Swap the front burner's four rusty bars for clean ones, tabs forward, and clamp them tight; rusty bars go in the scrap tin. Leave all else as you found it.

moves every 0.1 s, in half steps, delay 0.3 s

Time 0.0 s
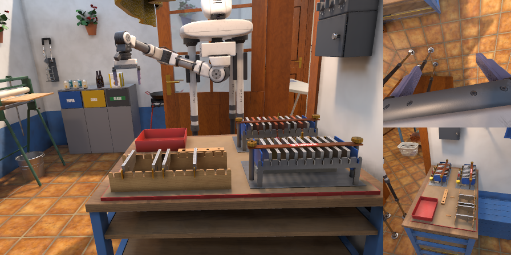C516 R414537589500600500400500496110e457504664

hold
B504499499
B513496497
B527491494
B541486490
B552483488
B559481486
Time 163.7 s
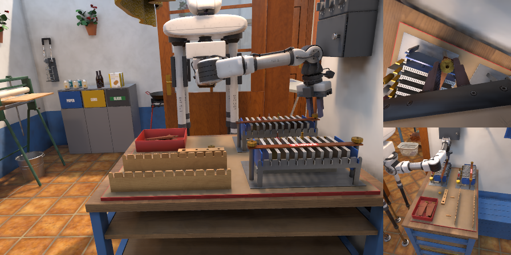C516 R616565487517598499547491412026e517517496

R498500500524628500500e502480504
R498500500526630498500
R498500500526630496500e496482504
R498500500524628496500
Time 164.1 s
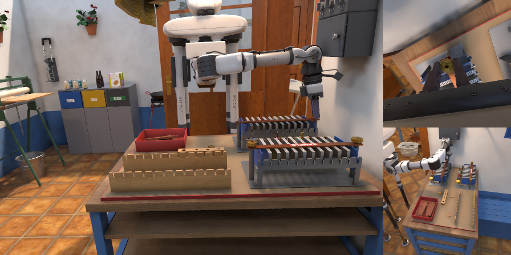C516 R616565487517599498462504408025e516513496

R498500500522628495500e496478506
R498500500522628495500
R498500500522628495500e494474508
R498500500522628497500
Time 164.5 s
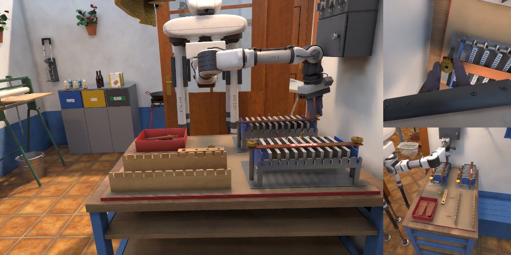C516 R616565487516599498405515472026e517509497

R498500500522630497500e499472508
R498500500518604499510
R498500500510556499509
hold
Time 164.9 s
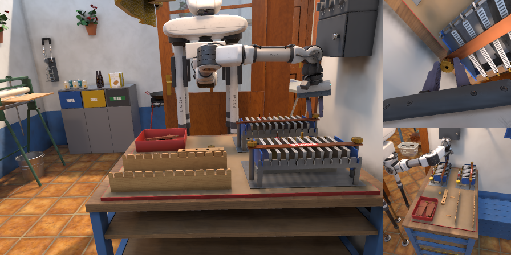C516 R616565487516599499419514557026e517504499

hold
R498498500498500500500
hold
R500500500494474500500
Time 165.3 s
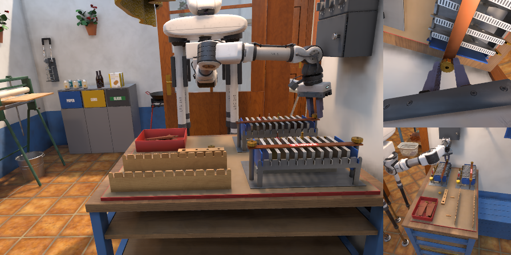C516 R616565487517599500454508588026e517502499

R500500500488426501500e500514496
R500500500482390503500
R502500500480376503500e502526492
R500502500480374501500e499526492
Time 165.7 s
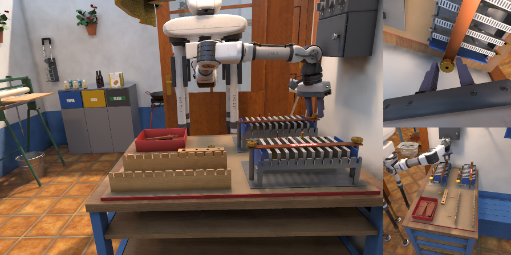C516 R616565487517599499449510585035e516502499

R500500500480372501500
R500500500478374501500e500522494
R500500500478374503500
R500500500478374503500e502516496
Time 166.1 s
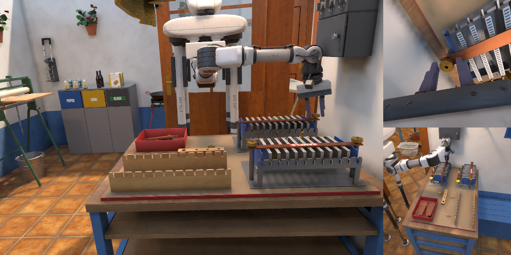C516 R616565487517599499404516521035e516507498

R500500500480372503500
R500500500480372501500e498514498
R500502500480374501500
R500500500478374501500e498512498
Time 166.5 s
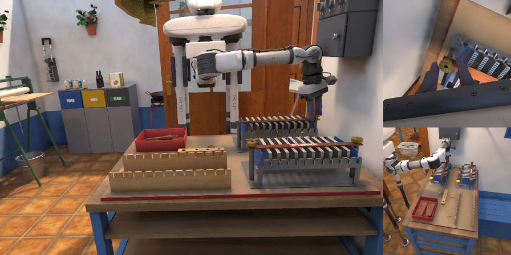C516 R616565487517599499423512437035e516512497

R500500500478374503500
R500500500478374503500e502512498
R500502500480374503500
R500500500480372501500e500512498
